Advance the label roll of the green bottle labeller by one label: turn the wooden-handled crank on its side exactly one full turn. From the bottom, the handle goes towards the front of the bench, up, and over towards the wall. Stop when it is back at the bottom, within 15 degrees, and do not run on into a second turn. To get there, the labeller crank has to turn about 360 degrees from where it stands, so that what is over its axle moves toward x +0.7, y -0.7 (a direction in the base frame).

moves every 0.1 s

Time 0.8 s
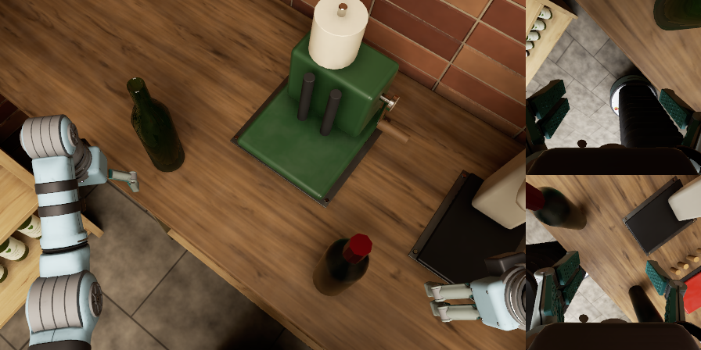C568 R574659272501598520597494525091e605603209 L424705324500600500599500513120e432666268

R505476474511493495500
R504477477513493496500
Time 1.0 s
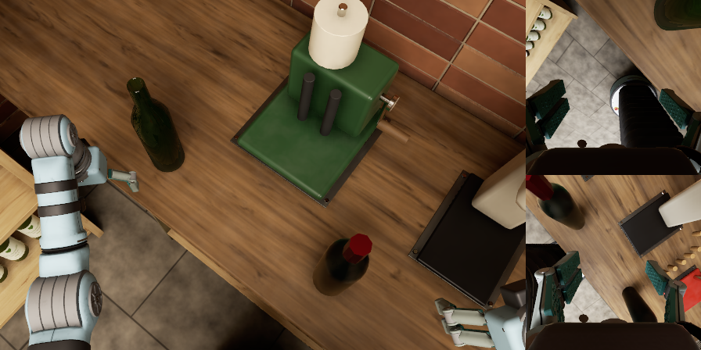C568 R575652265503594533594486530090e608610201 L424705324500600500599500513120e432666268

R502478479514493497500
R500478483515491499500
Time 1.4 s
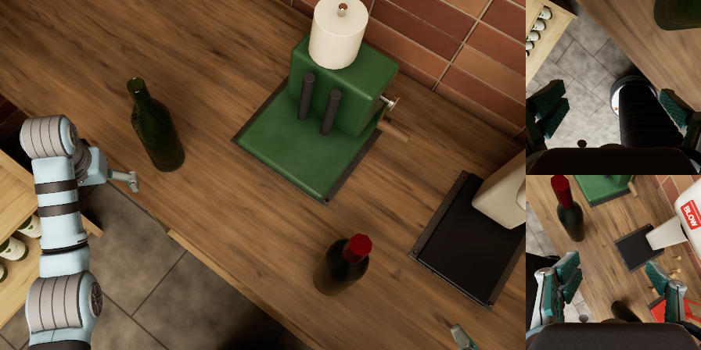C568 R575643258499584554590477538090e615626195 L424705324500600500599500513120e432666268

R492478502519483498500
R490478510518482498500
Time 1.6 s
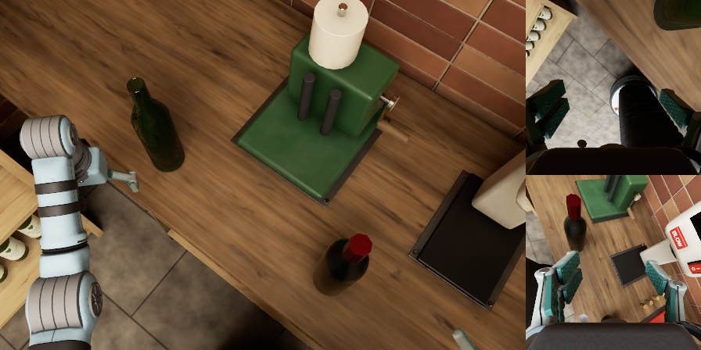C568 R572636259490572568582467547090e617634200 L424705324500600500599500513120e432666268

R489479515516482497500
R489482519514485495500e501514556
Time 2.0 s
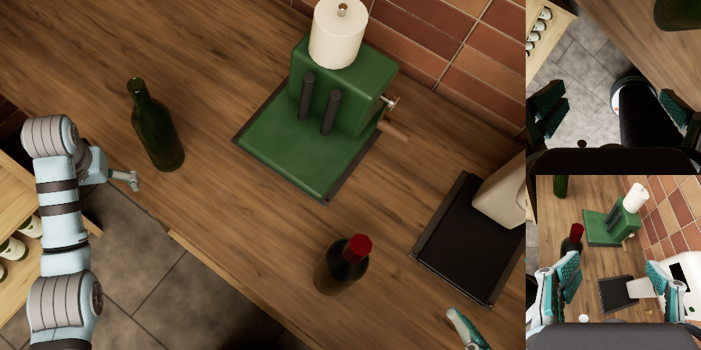C568 R568629266479560577570454555090e619641219 L424705324500600500599500513120e432666268

R487488525510490494500e492505543
R485489532510491494500e485508562
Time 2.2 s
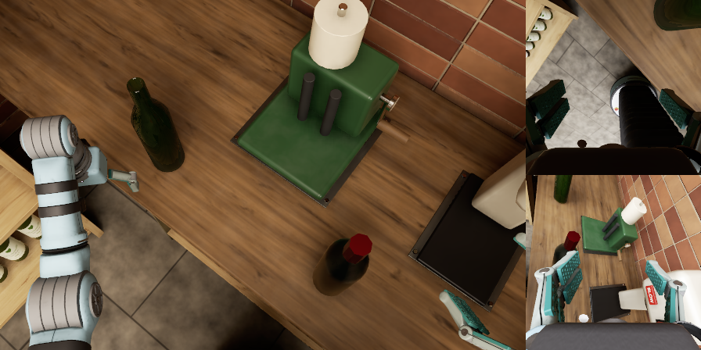C568 R565626273474554580561445557090e618642227 L424705324500600500599500513120e432666268

R482492544510492494500e478511564
R481500550509494494500e475517555
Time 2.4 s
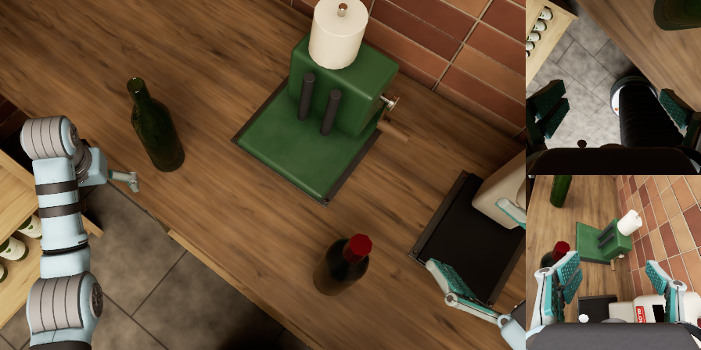C568 R561625283472551581555439557090e613644242 L424705324500600500599500513120e432666268

R482507549507496495500e474523545
R485515546505499496500
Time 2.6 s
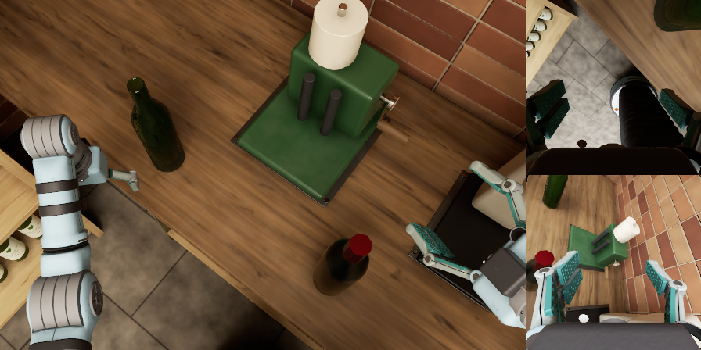C568 R558627292471549582552436557090e607649253 L424705324500600500599500513120e432666268

R489522543503501497500
R492528540502502497500
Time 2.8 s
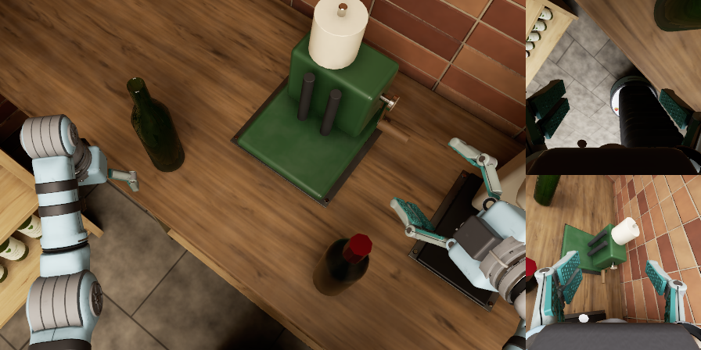C568 R555633304472548583550433556090e601656259 L424705324500600500599500513120e432666268

R494533539502503497500
R498537536501504497500
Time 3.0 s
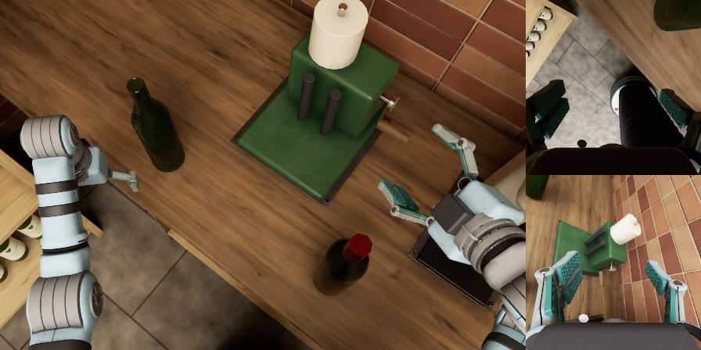C568 R554641313475548584549432554090e597664261 L424705324500600500599500513120e432666268

R501541534500505497500
R504542530500505496500
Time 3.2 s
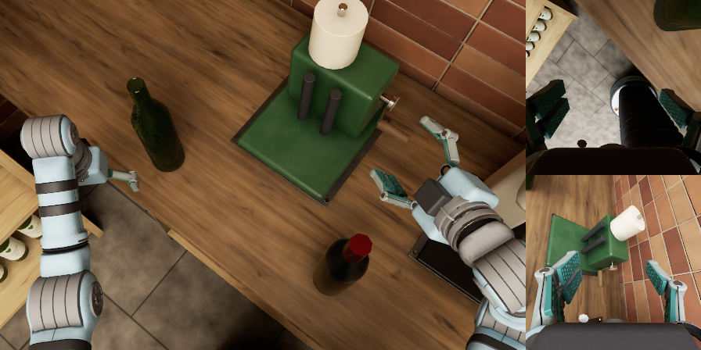C568 R554650320478549585549431553090e594673261 L424705324500600500599500513120e432666268

R507544528500504495500
R510545527500504494500
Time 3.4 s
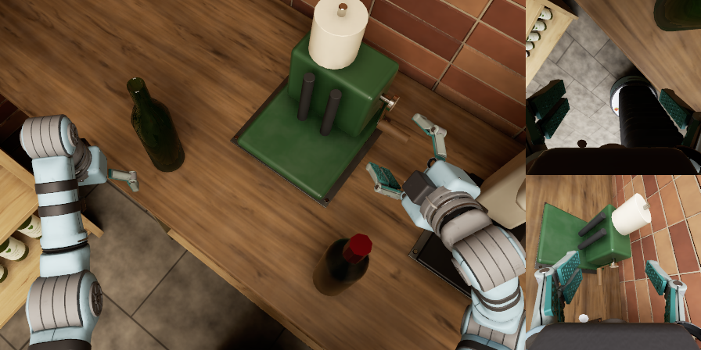C568 R556657325481549585548429552090e591681259 L424705324500600500599500513120e432666268

R512545525501504493500
R513545523502504492500
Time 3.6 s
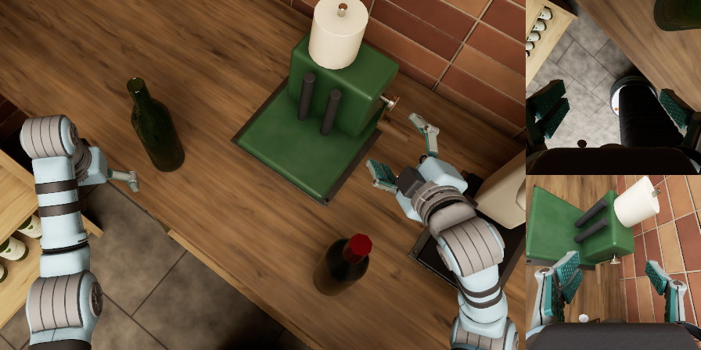C568 R559669332487550586545426550090e589687256 L424705324500600500599500513120e432666268

R515546523502504492500
R518545521503504491500
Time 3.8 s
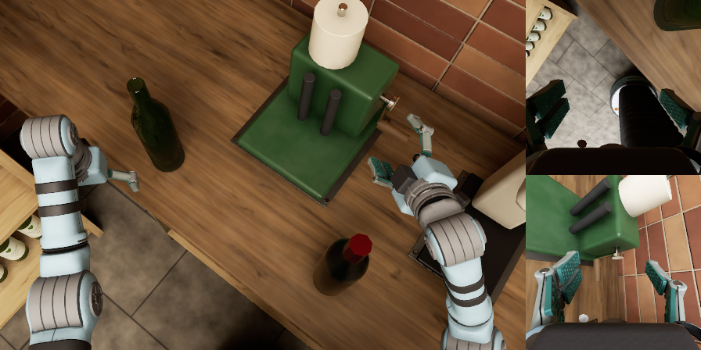C568 R562679338492549587542423548090e587693252 L424705324500600500599500513120e432666268

R519545520504503491500
R520546519504503491500
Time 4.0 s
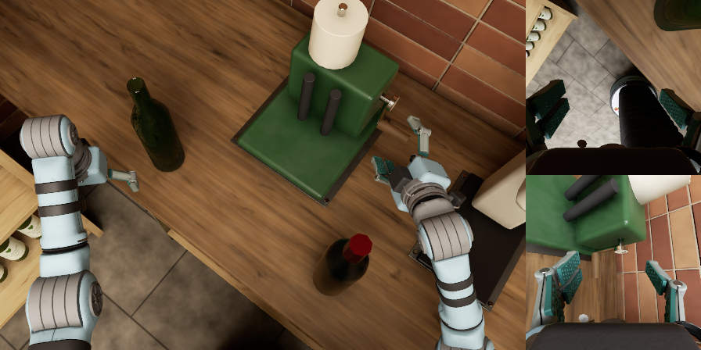C568 R566689342496547588537419545090e585698248 L424705324500600500599500513120e432666268

R522546518504503492500
R520541514504503493500
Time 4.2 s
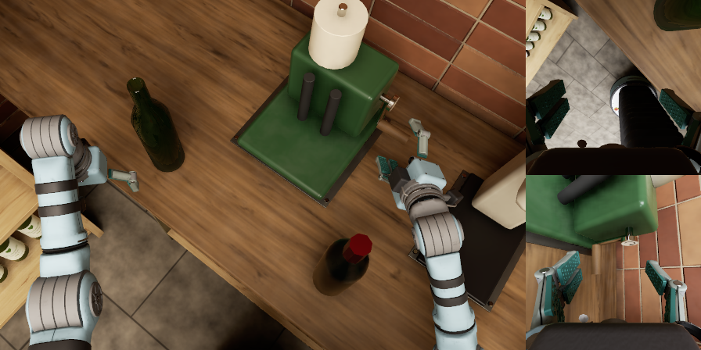C568 R571699347500544590533415542090e584701244 L424705324500600500599500513120e432666268

R515532509503503494500
R509520504
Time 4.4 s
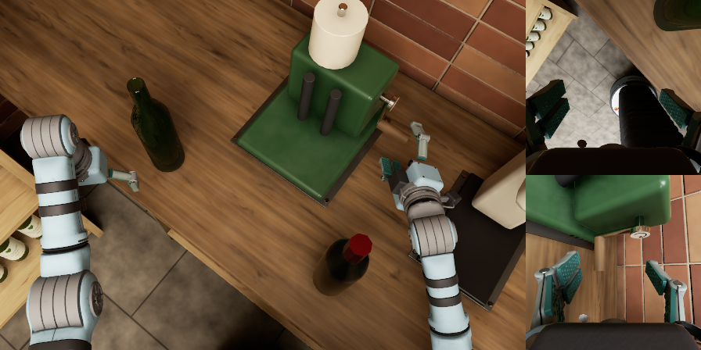C568 R574705348503542590531413540090e582704242 L424705324500600500599500513120e432666268

R504508501
hold
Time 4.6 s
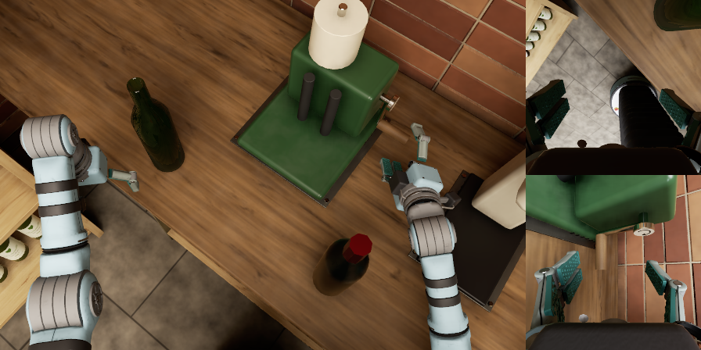C568 R575706349504542591530413539090e582704242 L424705324500600500599500513120e432666268

hold
R500502501500501500488
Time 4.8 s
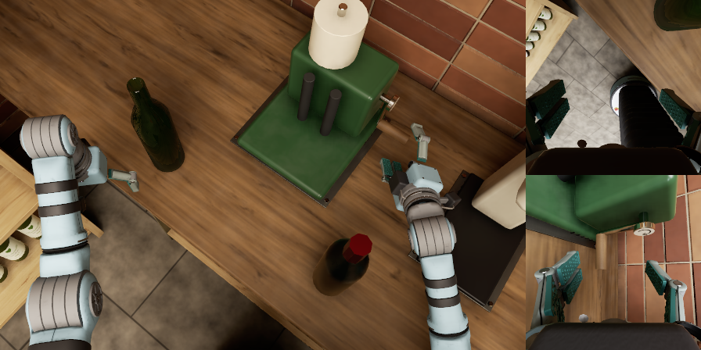C568 R575706348504542591530413539090e582704242 L424705324500600500599500513120e432666268

R502511509500500500500
R503521517500500500477
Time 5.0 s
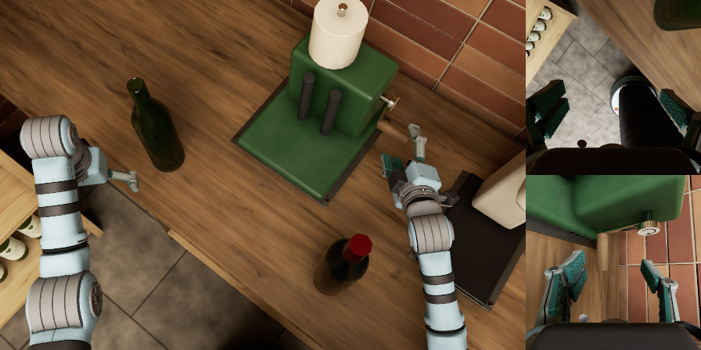C568 R575709351504542591531413539076e581705243 L424705324500600500599500513120e432666268

R504527524500500500500
R504528527500500500482
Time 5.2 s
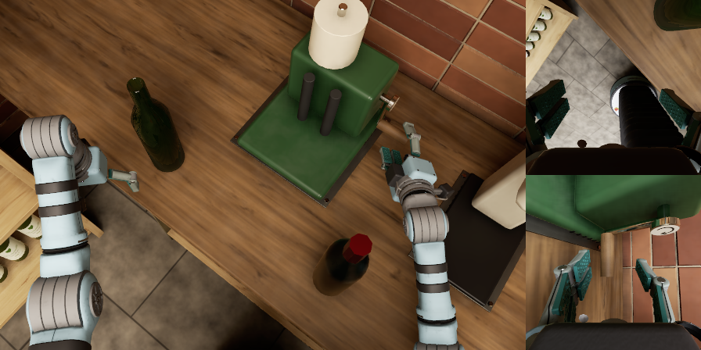C568 R576714356504542591531413539064e577705246 L424705324500600500599500513120e432666268

R503523525
R502515519500500500487
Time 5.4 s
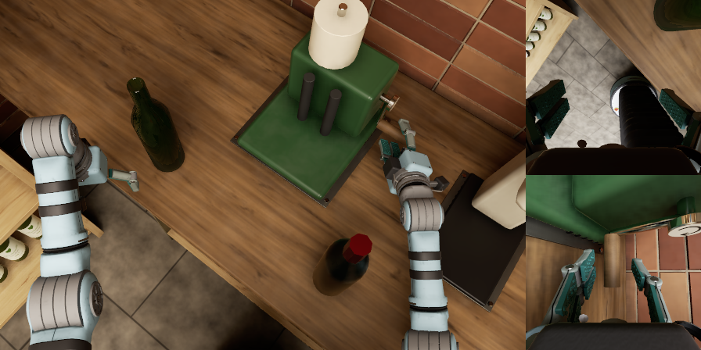C568 R577720363503542591531413539050e573704250 L424705324500600500599500513120e432666268

R501509512
R500504506500500500476
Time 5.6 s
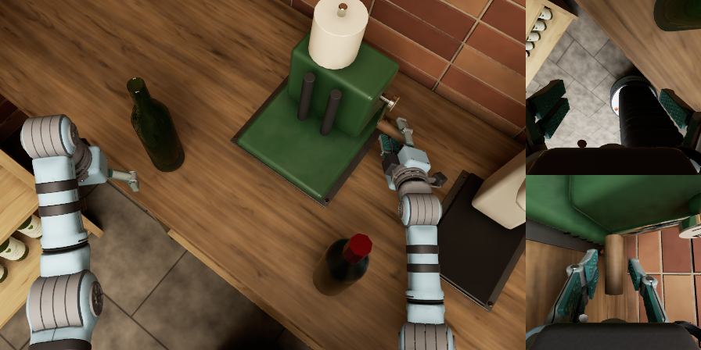C568 R577722365503542591530413539041e572703253 L424705324500600500599500513120e432666268

R500501503
R500500502
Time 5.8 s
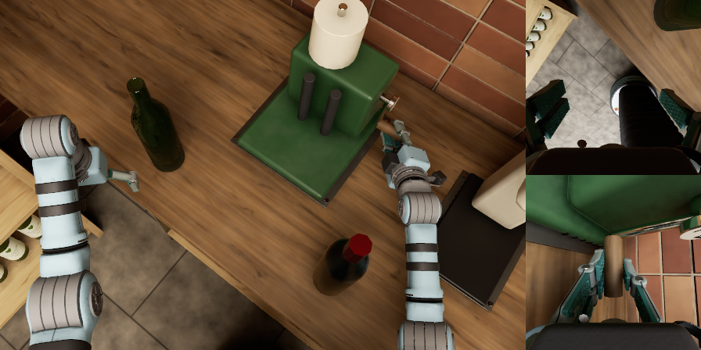C568 R577722365503542591530413539023e571702254 L424705324500600500599500513120e432666268

hold
hold
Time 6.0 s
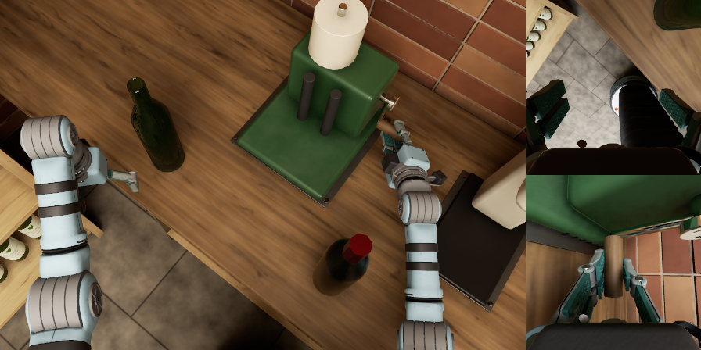C568 R577722366503542591530413539023e571702254 L424705324500600500599500513120e432666268

R496501496
R492501490
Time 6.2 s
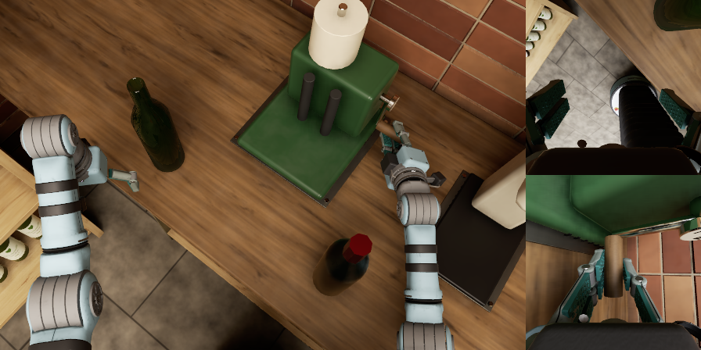C568 R576722364504542591530413539024e571703253 L424705324500600500599500513120e432666268

R487499484
R484496479500500500507
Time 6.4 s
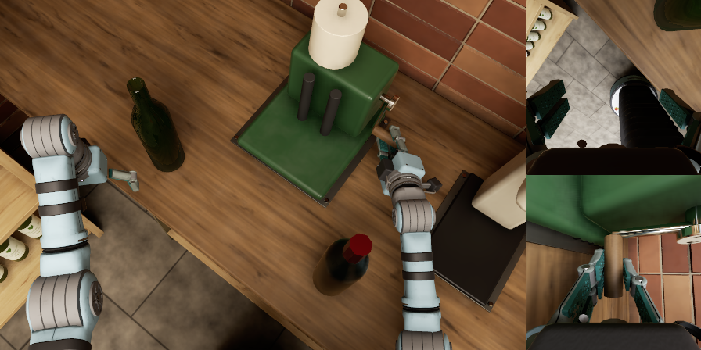C568 R574721362504542591530413539024e571705250 L424705324500600500599500513120e432666268

R481491477
R481485477500499501500
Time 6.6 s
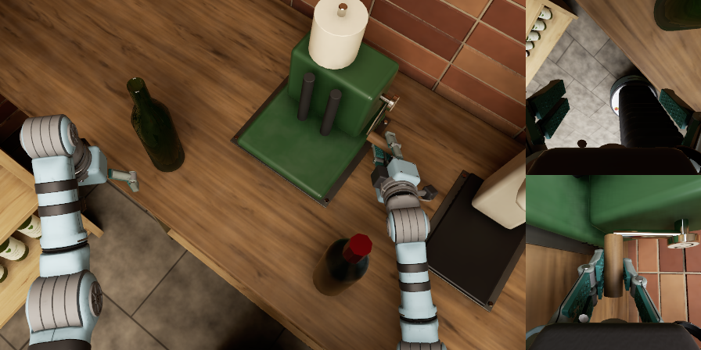C568 R569718355505542590530413539024e571708246 L424705324500600500599500513120e432666268

R482480478
R484476481
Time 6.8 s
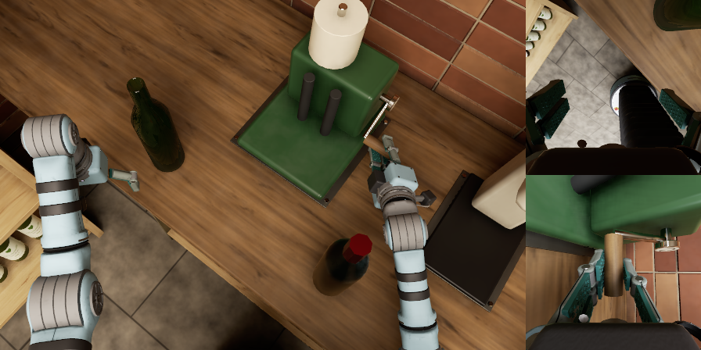C568 R566713351505543590531413539024e571709244 L425705324500600500599500513120e432666268

R486471485
R489467489
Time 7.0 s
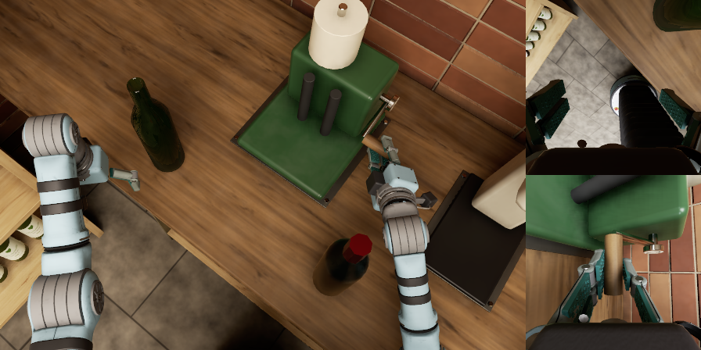C568 R565708349504544590531414541024e571709244 L425705325500600499599500513120e432666268

R493463494
R498462500
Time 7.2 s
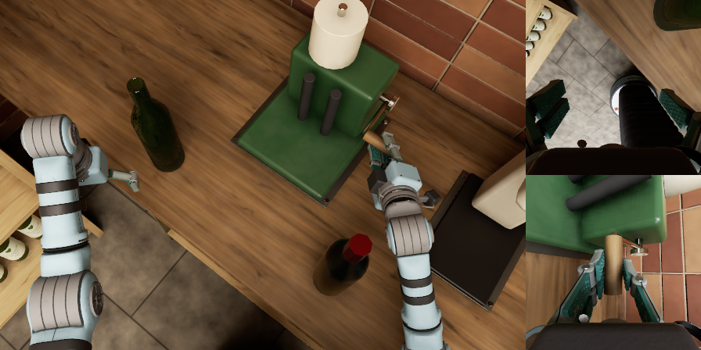C568 R563701347504544590530414541024e572707245 L424705324500600500599500513120e432666268

R503461506
R507464512502500500506
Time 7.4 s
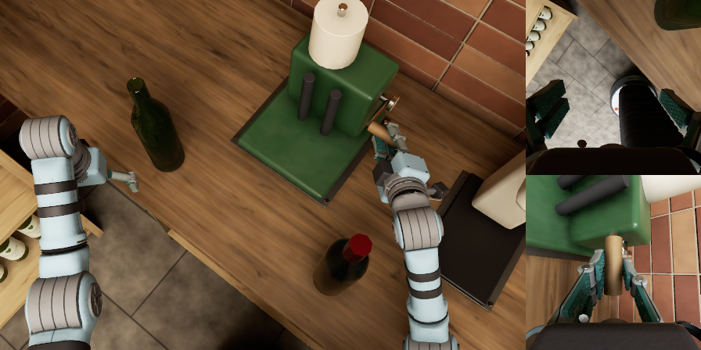C568 R564691348503543590530414541024e574704250 L424705324500600500599500513120e432666268

R511467517
R515470521
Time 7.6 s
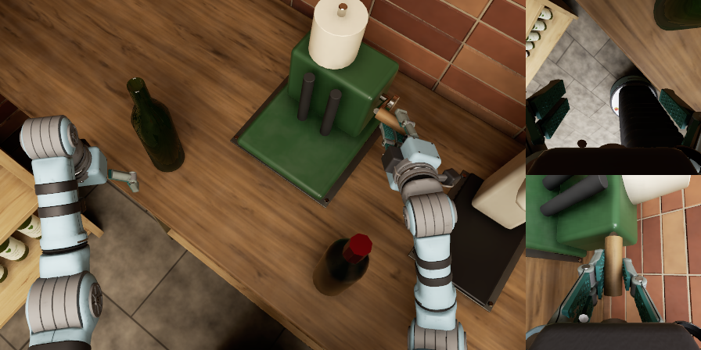C568 R567684352502544590530414541024e575699255 L424705324500600500599500513120e432666268

R517476523
R519480525
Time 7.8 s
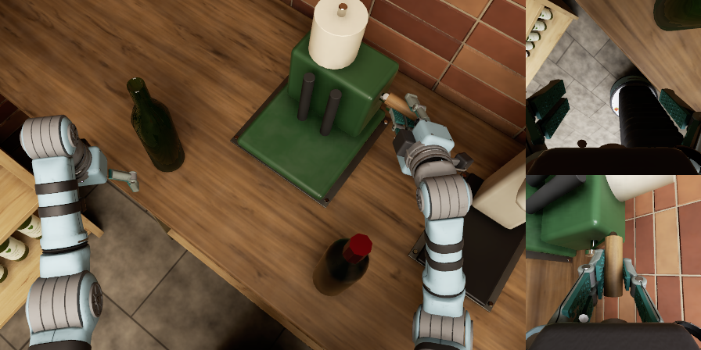C568 R571679357502544590530414541023e576694260 L424705324500600500599500513120e432666268

R520486527
R521491528
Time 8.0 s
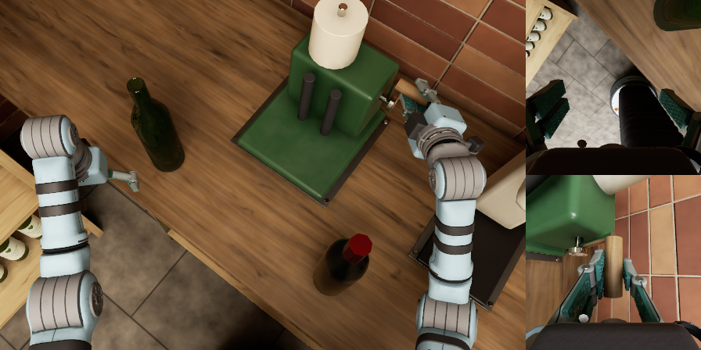C568 R575677364502544590531414541023e576689264 L424705324500600500599500513120e432666268

R521497527
R522503527
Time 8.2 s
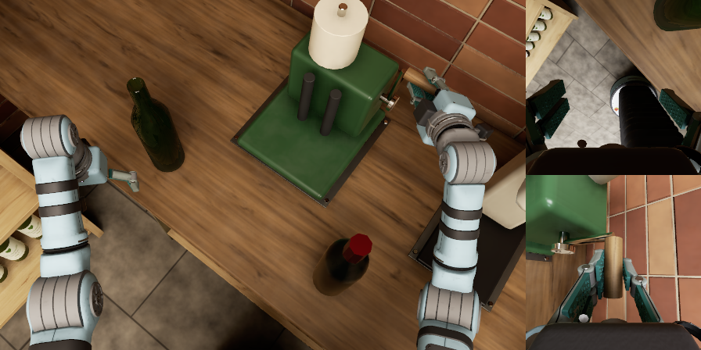C568 R580677370501543590530414541024e576685267 L424705324500600500599500513120e432666268

R521509526
R519513523
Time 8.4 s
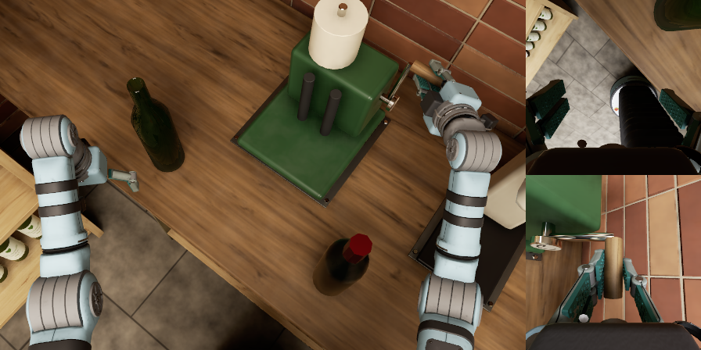C568 R584680376501543590530414541023e575682269 L424705324500600500599500513120e432666268

R518519522
R517523519
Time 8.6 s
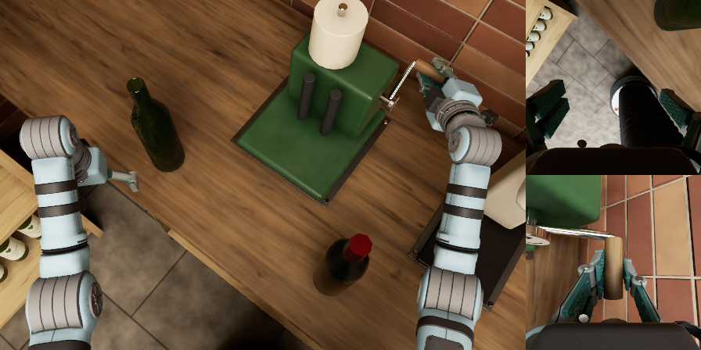C568 R588686380501542591530413540023e574679272 L424705324500600500599500513120e432666268

R514527515 L500500500
R511531512
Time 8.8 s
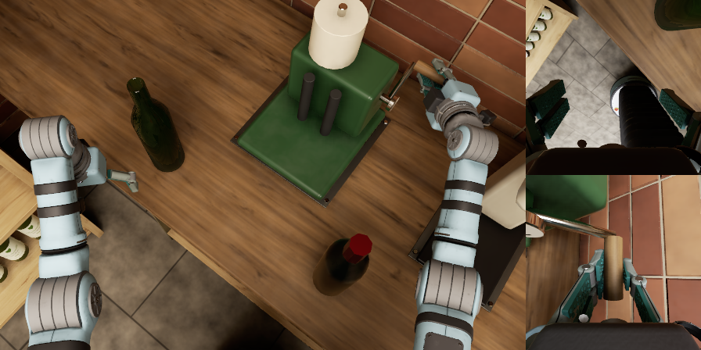C568 R590690383502542591530413539023e573676273 L424705324500600500599500513120e432666268

R507536506
R503537501
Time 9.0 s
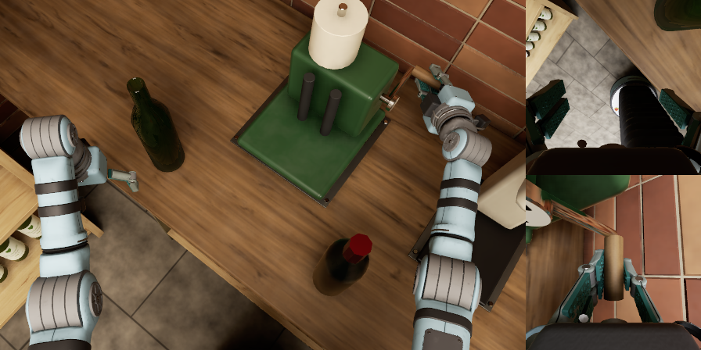C568 R591700385503542591530413539023e572674275 L424705324500600500599500513120e432666268

R498538495
R494535490
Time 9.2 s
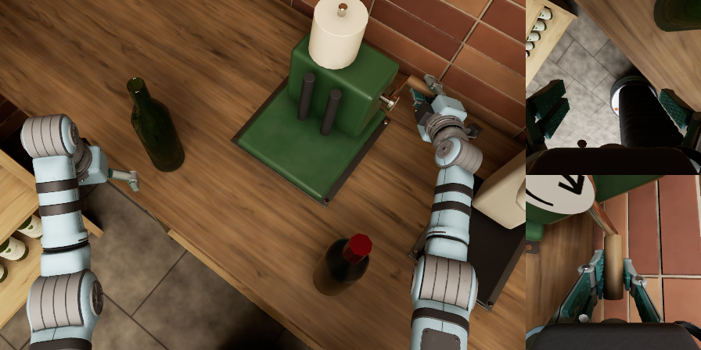C568 R591707384503543590530414540023e571675275 L424705324500600500599500513120e432666268

R490533486
R487531482
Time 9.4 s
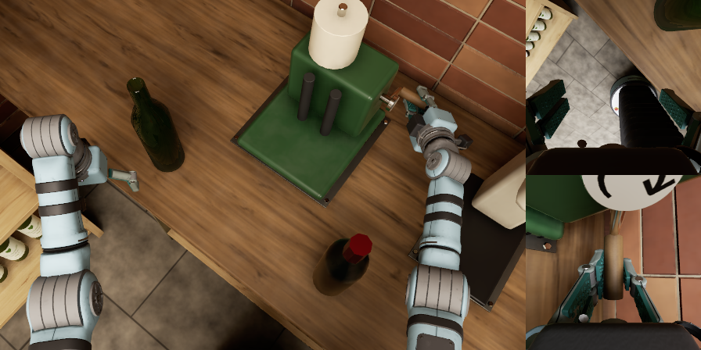C568 R588714381503543590530414540023e570681272 L424705324500600500599500513120e432666268

R483525477
R481520475
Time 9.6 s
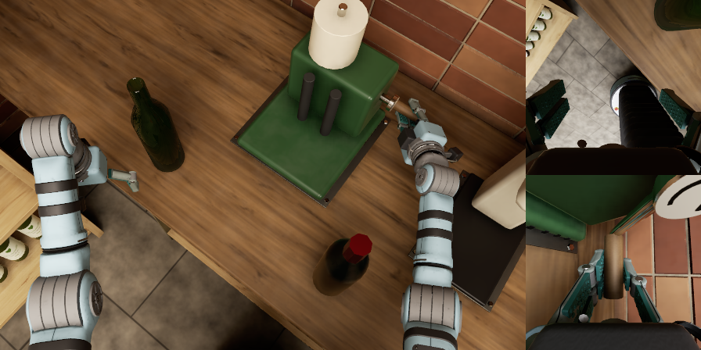C568 R585719376504543590530413540023e571690266 L424705324500600500599500513120e432666268

R481514475
R481508476
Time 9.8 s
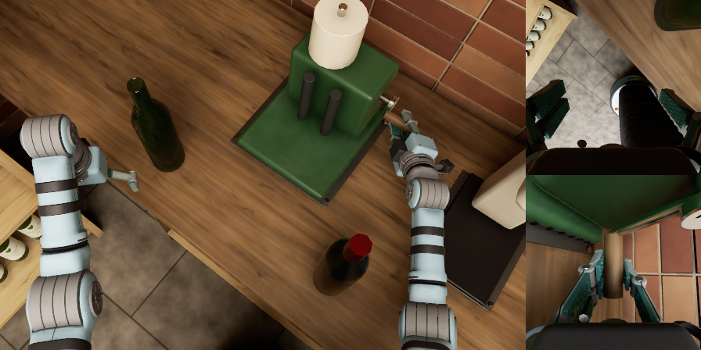C568 R582722372504543590530413540023e571697260 L424705324500600500599500513120e432666268

R484503481
R489500487
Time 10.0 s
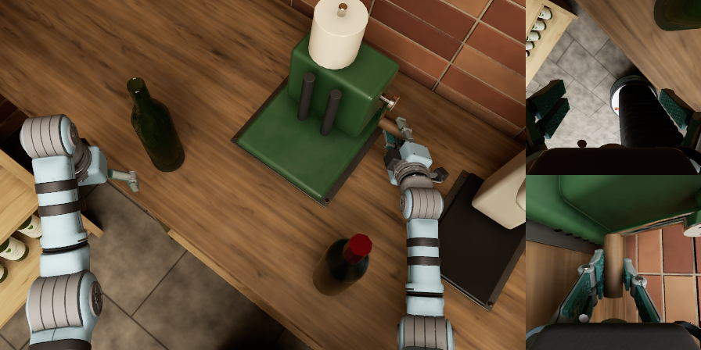C568 R578722367504543590530413540023e571701256 L424705324500600500599500513120e432666268

R494499493
hold
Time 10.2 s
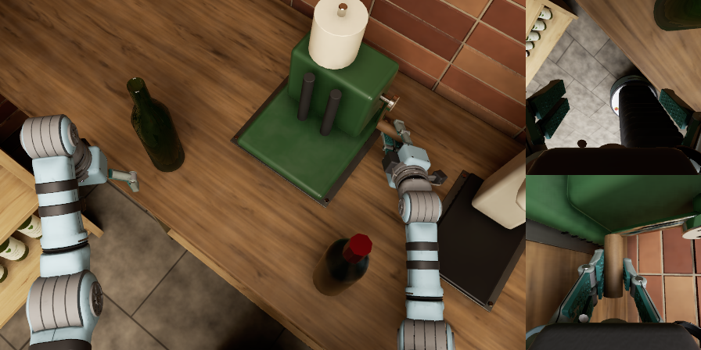C568 R577722366503543590530413540023e571702254 L424705324500600500599500513120e432666268

hold
R499499499501501500522
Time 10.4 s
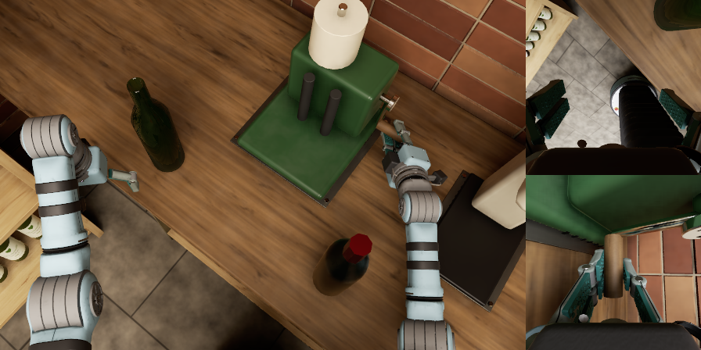C568 R577722366503543590530413540023e571702254 L424705324500600500599500513120e432666268

R499499497501501500540
R499497495500500500540
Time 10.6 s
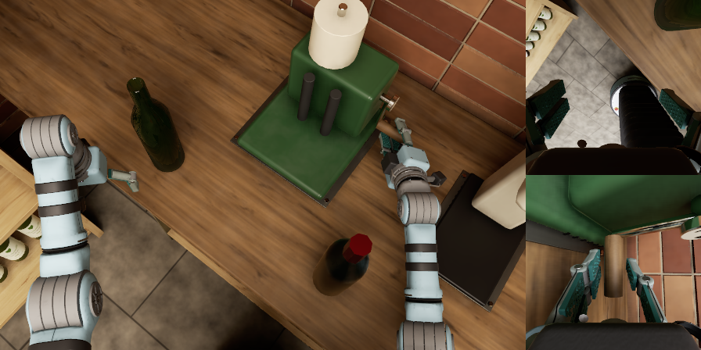C568 R577722365504542591530413539037e571703253 L424705324500600500599500513120e432666268

R500495492500500500540
R499491486500500500530
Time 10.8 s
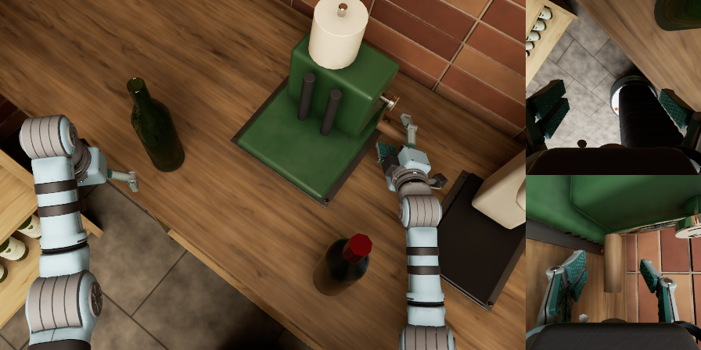C568 R577721364504542590530413540076e572703252 L424705324500600500599500513120e432666268

R497486479
R494478473
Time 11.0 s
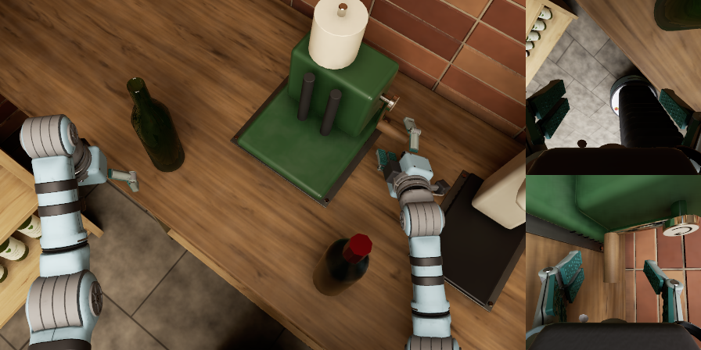C568 R576717357504543590530413540085e575705248 L424705324500600500599500513120e432666268

R492473472
R492474476
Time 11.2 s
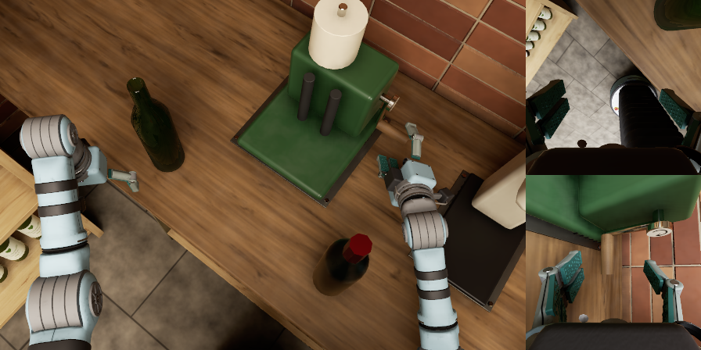C568 R574712352504543590530413539085e578706244 L424705324500600500599500513120e432666268

R492478481
R495487490
